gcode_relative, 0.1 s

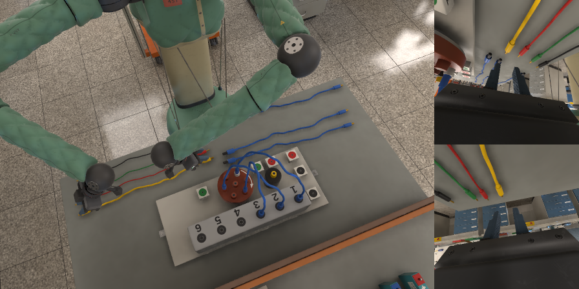R 667 -606 949, 4 -66 -75, 100 7 0, 27. L 634 -135 940, -13 59 -79, -98 -22 0, 27. Base. Camera 1082 -183 1952, -42 10 -90, 35 93 -6

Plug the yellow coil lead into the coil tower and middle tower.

T1 G91 G1 X-2.0 Y-2.9 Z-5.3 A-0.9 B0.0 C0.0 S27.5
T2 G91 G1 X-0.3 Y-0.5 Z-3.3 A1.7 B0.2 C-2.1 S27.4
